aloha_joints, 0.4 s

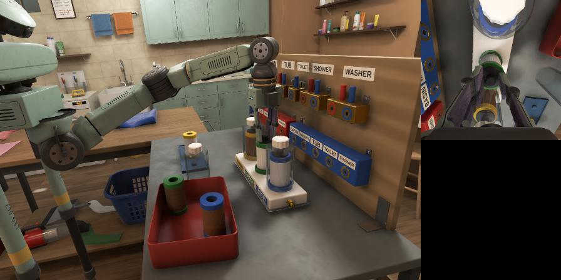R joints -29 113 89 62 70 101 -135, 837 -46 164, 0 1 -100, -99 -17 0, 27. Torso joints 618. Base. Camera 597 -746 435, 9 93 -35, 99 -13 -9
[-0.505, 1.972, 1.554, 1.086, 1.223, 1.770, -2.359, 0.22, 0.618, 0.000, 0.000, 0.000]

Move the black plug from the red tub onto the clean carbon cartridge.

[-0.498, 1.987, 1.545, 1.061, 1.213, 1.793, -2.335, 0.48, 0.618, 0.000, 0.000, 0.000]
